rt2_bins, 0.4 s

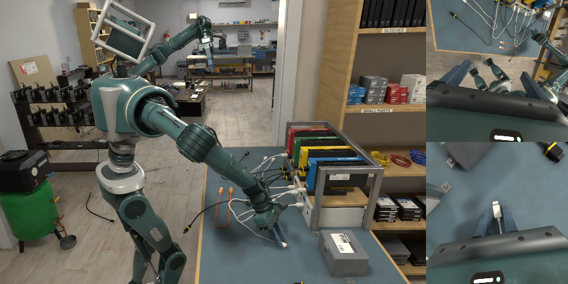R 293 -622 842, 21 -46 -86, -91 -42 0, 25. L 453 10 1329, -9 -43 -90, -59 -71 40, 110. Base. Camera -287 -1109 1514, 51 77 -39, 83 -56 -3

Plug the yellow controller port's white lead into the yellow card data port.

0 129 128 124 128 128 128 198 128 128 128 128 128 128 0 128 128 128
